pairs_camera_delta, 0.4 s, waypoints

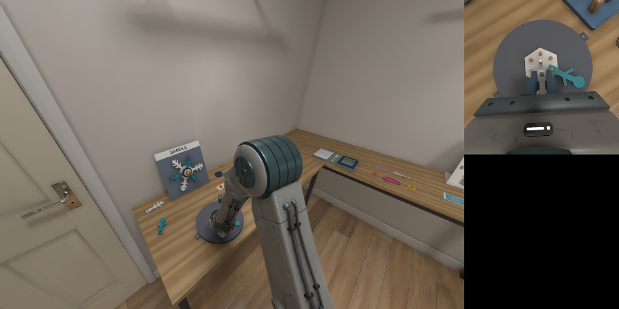R -56 319 747, -11 39 91, 98 -10 16, 17. Base. Head -1 31. Camera 1502, 0 -86 -51

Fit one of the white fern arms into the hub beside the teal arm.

position x=+0 y=+13 z=+7 rotation rx=+0.0 ry=-1.1 rz=-0.7 grip=-17 | base forward=+0 left=+0 turn_left=+0.0
